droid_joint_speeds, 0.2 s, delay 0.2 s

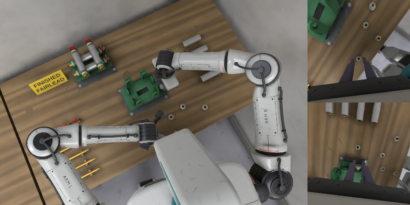R joints 111 15 -126 86 -65 63 -40, 495 -88 70, 0 -1 -100, -99 -15 0, 23. L joints 97 21 -107 126 87 -75 65, 292 47 50, 0 0 -100, -64 -77 0, 32. Torso joints 384. Base. Camera 187 57 1128, 23 -7 -97, -32 -95 -1

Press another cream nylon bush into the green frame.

[0.00, -0.01, 0.00, 0.00, 0.00, 0.00, 0.00, 1.00, 0.00, -0.02, -0.01, -0.01, -0.01, -0.01, -0.04, 0.75, 0.000, 0.000, 0.000, 0.00]
